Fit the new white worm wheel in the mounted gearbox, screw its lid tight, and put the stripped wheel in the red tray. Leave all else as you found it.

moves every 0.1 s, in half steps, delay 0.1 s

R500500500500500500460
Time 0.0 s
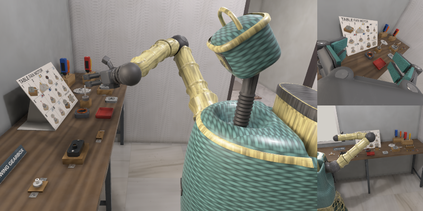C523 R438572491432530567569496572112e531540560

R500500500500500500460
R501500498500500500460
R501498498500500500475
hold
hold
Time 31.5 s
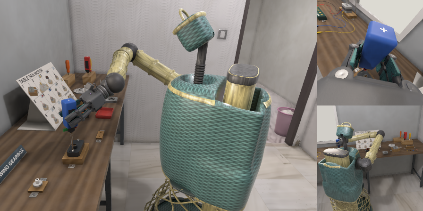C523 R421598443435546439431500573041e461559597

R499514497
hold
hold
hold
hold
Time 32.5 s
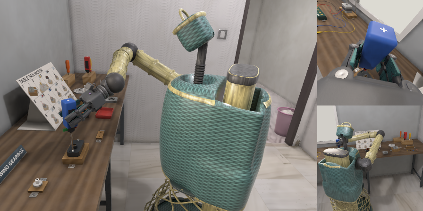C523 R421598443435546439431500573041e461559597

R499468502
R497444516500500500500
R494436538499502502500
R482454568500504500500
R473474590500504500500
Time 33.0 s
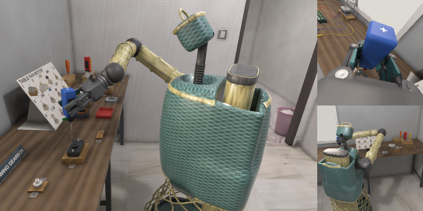C523 R419587451434547441433500574041e469551605

R468484599500506500500
R467486601500506500500e554516579
R468486599500506500500e556516575
R469486601500508500500e559512572
R469484603500508500500e561512566
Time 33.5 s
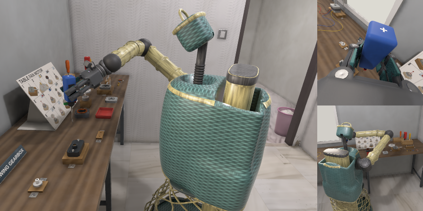C523 R410583479431546444437500577041e484555626

R467486601500506500500
R468486599500506500500
R470486600502506501500
R470484600502508501500
R467486601500508500500e553520544
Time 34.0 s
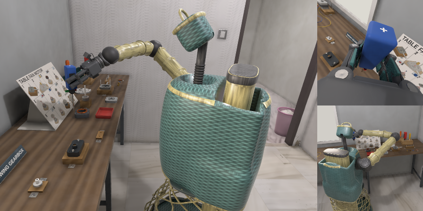C523 R402580506428546448441499581041e501558641

R467486601500506500500e550524541
R468486599500506500500e549520537
R468484599500508500500e546518532
R468484599500508500500e543518529
R470486600500506500500e540518526
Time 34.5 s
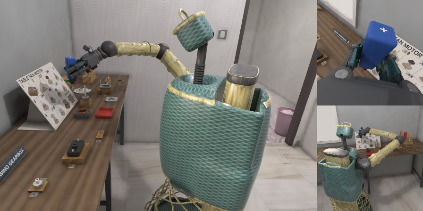C523 R393576534425547453446500584041e514564651

R469488601500508500500e536522524
R467490601500508500500
R468490599502508501500
R469490601502508501500
R470490600500510500500
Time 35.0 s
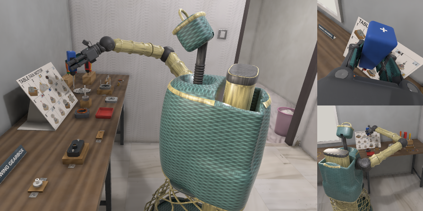C523 R384574562422547458452500588041e523570657

R467492601500510500500
R468494599500510500500
R467494601500510500500e511520510
R469494601500510500500e508522509
R467496601500510500500
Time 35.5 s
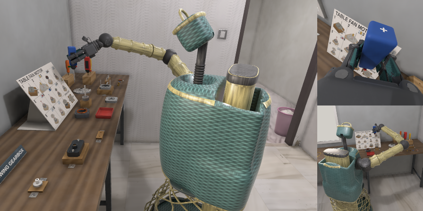C523 R375573590419547464460500592041e527575660

R468496599501510503500
R470496600501510503500
R469498601500510500500
R469498601500512500500
R468496599500512500500
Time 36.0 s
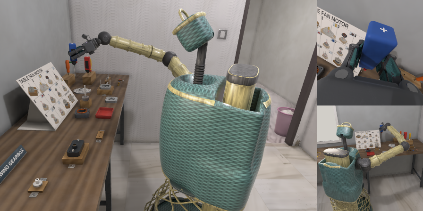C523 R367572619416547472468500595041e527578661

R468496599502510501500
R468496599502510501500
R468498599500512500500
R468496599499512502500
R469494597501510503500
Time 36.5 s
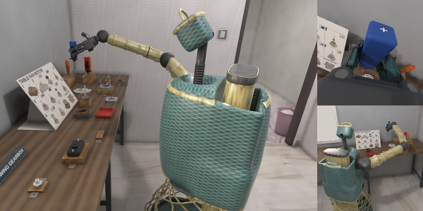C523 R358572647414547479477500597041e522580660

R468496599502510501500
R466498598500512500500
R465500596500512500500
R456508591502512501500
R446520581501512503500
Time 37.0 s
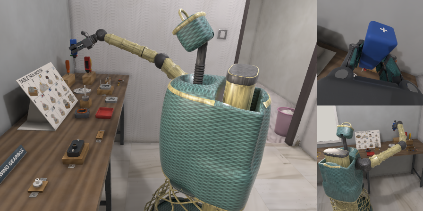C523 R348574674413547487486500599041e510581655

R434538561501512503500
R427550544502512501500
R426554527502510501500
R432550514501508503500
R449538507501506503500
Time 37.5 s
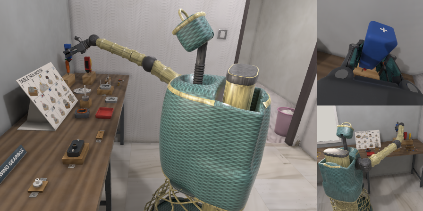C523 R330588686412547495494500600041e489587642

R467524504502504501500
R484510499
R492500493
hold
hold
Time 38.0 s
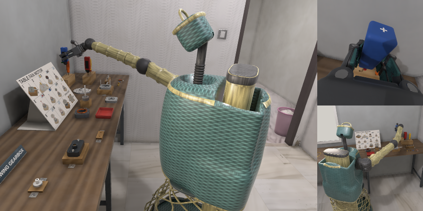C523 R325592687412546497496499600041e482588637

hold
hold
R503494499
hold
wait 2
R494506492
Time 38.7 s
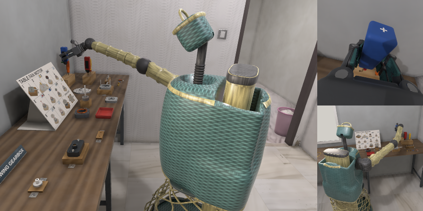C523 R325591687412546496496499600041e483588638

R490516486
R490522486
R494522492
R499524496
R501528496
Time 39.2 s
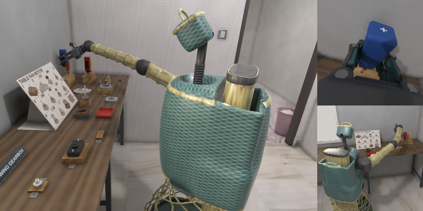C523 R323597685412546497496499600041e482591638

R501538498
R501546498
R499546497
R501540498499500502500
R505528497
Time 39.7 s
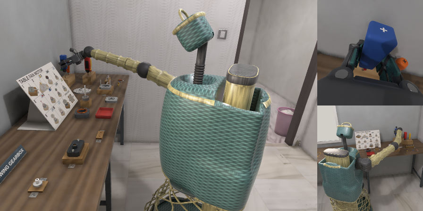C523 R323609685411546497496499600041e485598641

R505516497499500504500
R505508497
hold
R501496496
hold
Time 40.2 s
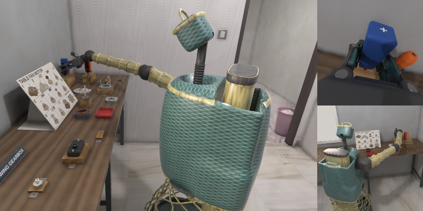C523 R324613685410544497496499600041e487600643

R501496496500500500520
hold
hold
hold
hold
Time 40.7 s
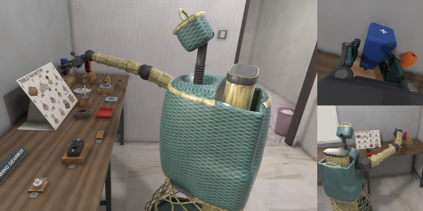C523 R324612684410544497496499600062e487600643

R500500500
R503500499
R515504499499500496500
R533512502501500492500
R547526503501500485500
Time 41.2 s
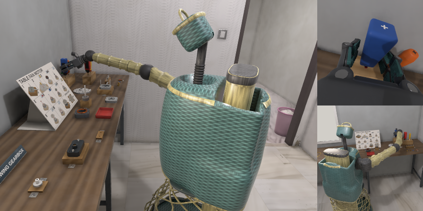C523 R327614685412547497496499600062e491599646

R554542501500500481500
R539544498499500483500
R519538500499498489500
R504532499500498494500
R500526500
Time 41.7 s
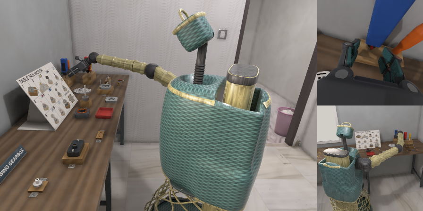C523 R336624685418557497496500600062e497600650

R500514500
hold
hold
R501496498500500500460
R501498498500500500460
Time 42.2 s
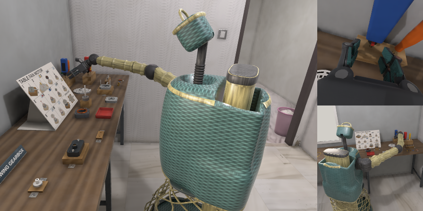C523 R336626685418557497496500600061e497601650

R501498498500500500460
R500498500500500500460
R500498500500500500478
hold
R499500497
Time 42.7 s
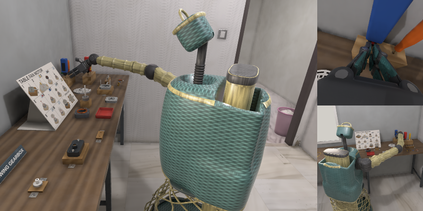C523 R336626685418557496496500600007e497601650

R501504498
R505506497
R513506500
R519506500
R515506499
hold
